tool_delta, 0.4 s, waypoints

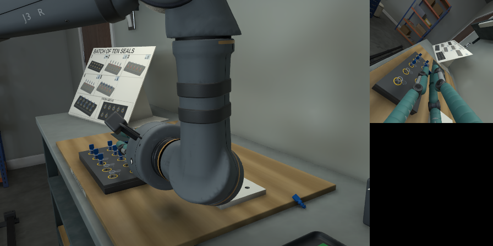R -126 190 618, -49 12 86, -5 -99 11, 13. Base. Camera 278, -1 25 97, 100 4 0

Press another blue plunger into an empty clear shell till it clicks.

R500491501501499499495
